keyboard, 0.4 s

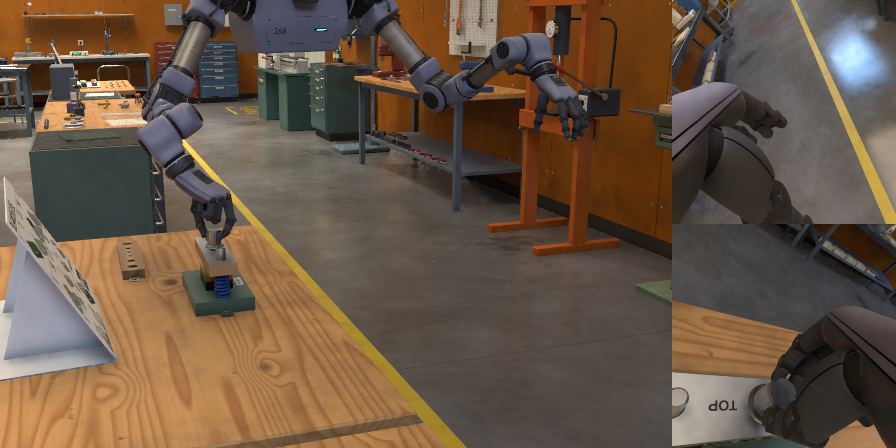R -260 430 1638, -1 100 0, 97 1 -22, 22, tips 15 27 124, 22 65 125, 5 63 125, -12 42 57, -27 39 52. L 530 279 1995, 0 100 0, -49 0 87, 96, tips 15 12 123, 26 -105 124, 5 -106 125, -16 -106 122, -40 -102 103. Base. Camera 571, 0 25 97, 100 1 0

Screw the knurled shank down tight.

R> e46 x15 index -1 -1 0 little 0 1 -1
